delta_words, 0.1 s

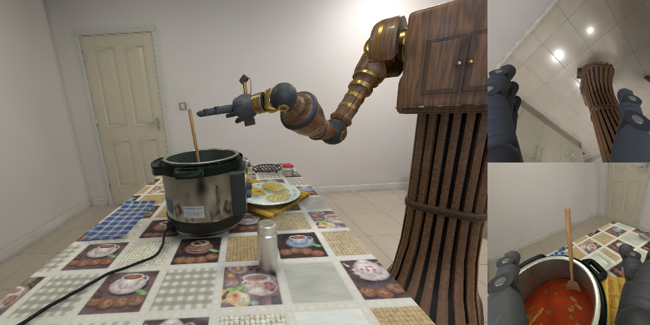R -88 11 755, -86 17 48, 50 9 86, 126, tips 0 -76 145, 23 103 129, 0 74 147, -23 103 129. L 717 -75 237, 0 100 0, -71 0 70, 126, tips 0 76 145, 23 -74 147, 0 -74 147, -23 -74 147. Camera 1114, -1 23 97, 100 5 0

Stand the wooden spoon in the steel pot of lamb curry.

R right 3 up 4 near 1 tipaway 0t500500500i500500500m500500500r500500500 L right 0
